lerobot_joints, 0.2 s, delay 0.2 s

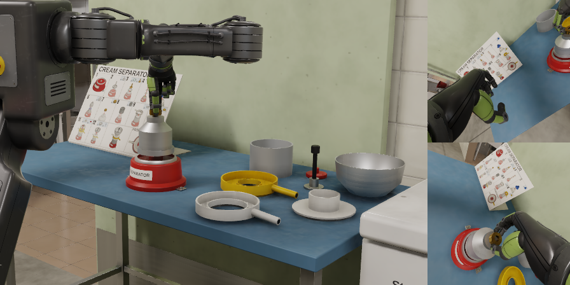R joints 87 63 -90 125 60 -62 48, 450 -194 213, -1 0 -100, 94 35 -1, 27, tips 14 25 124, 24 68 126, 6 66 126, -10 41 57, -22 41 52. L joints 114 50 -105 111 86 -57 36, 494 143 315, -1 0 -100, -87 49 1, 25, tips 16 -19 106, 17 -74 107, 7 -43 74, -10 -40 66, -21 -40 59. Torso joints 432. Base. Camera -1216 -840 524, 94 27 -22, 28 -96 1
{"right_j1.pos": 86.5, "right_j2.pos": 63.1, "right_j3.pos": -90.2, "right_j4.pos": 124.9, "right_j5.pos": 60.2, "right_j6.pos": -61.6, "right_j7.pos": 48.3, "right_grip.pos": 28, "right_thumb_x.pos": 14.4, "right_thumb_y.pos": 25.0, "right_thumb_z.pos": 124.2, "right_index_x.pos": 23.8, "right_index_y.pos": 67.5, "right_index_z.pos": 125.6, "right_middle_x.pos": 6.4, "right_middle_y.pos": 66.4, "right_middle_z.pos": 125.5, "right_ring_x.pos": -9.7, "right_ring_y.pos": 41.2, "right_ring_z.pos": 57.1, "right_little_x.pos": -21.7, "right_little_y.pos": 41.0, "right_little_z.pos": 52.0, "left_j1.pos": 114.3, "left_j2.pos": 49.8, "left_j3.pos": -105.1, "left_j4.pos": 110.9, "left_j5.pos": 85.8, "left_j6.pos": -56.6, "left_j7.pos": 35.8, "left_grip.pos": 26, "left_thumb_x.pos": 16.5, "left_thumb_y.pos": -18.8, "left_thumb_z.pos": 106.2, "left_index_x.pos": 16.7, "left_index_y.pos": -74.4, "left_index_z.pos": 107.3, "left_middle_x.pos": 6.7, "left_middle_y.pos": -43.1, "left_middle_z.pos": 73.8, "left_ring_x.pos": -9.7, "left_ring_y.pos": -40.2, "left_ring_z.pos": 66.3, "left_little_x.pos": -21.2, "left_little_y.pos": -39.5, "left_little_z.pos": 59.4, "t1.pos": 432.1, "forward.pos": 0.0, "left.pos": 0.0, "turn_left.pos": 0.0}

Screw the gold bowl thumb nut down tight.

{"right_j1.pos": 84.4, "right_j2.pos": 50.8, "right_j3.pos": -87.9, "right_j4.pos": 126.9, "right_j5.pos": 49.2, "right_j6.pos": -93.7, "right_j7.pos": 94.7, "right_grip.pos": 13, "right_thumb_x.pos": 16.0, "right_thumb_y.pos": 33.6, "right_thumb_z.pos": 122.8, "right_index_x.pos": 23.3, "right_index_y.pos": 62.9, "right_index_z.pos": 124.1, "right_middle_x.pos": 6.4, "right_middle_y.pos": 61.4, "right_middle_z.pos": 124.1, "right_ring_x.pos": -10.2, "right_ring_y.pos": 42.1, "right_ring_z.pos": 56.2, "right_little_x.pos": -21.6, "right_little_y.pos": 41.5, "right_little_z.pos": 51.5, "left_j1.pos": 114.3, "left_j2.pos": 49.8, "left_j3.pos": -105.1, "left_j4.pos": 111.0, "left_j5.pos": 85.8, "left_j6.pos": -56.6, "left_j7.pos": 35.9, "left_grip.pos": 26, "left_thumb_x.pos": 16.4, "left_thumb_y.pos": -18.8, "left_thumb_z.pos": 106.2, "left_index_x.pos": 16.6, "left_index_y.pos": -74.4, "left_index_z.pos": 107.2, "left_middle_x.pos": 6.7, "left_middle_y.pos": -43.1, "left_middle_z.pos": 73.9, "left_ring_x.pos": -9.7, "left_ring_y.pos": -40.2, "left_ring_z.pos": 66.3, "left_little_x.pos": -21.1, "left_little_y.pos": -39.5, "left_little_z.pos": 59.5, "t1.pos": 432.1, "forward.pos": -0.1, "left.pos": 0.0, "turn_left.pos": 0.0}
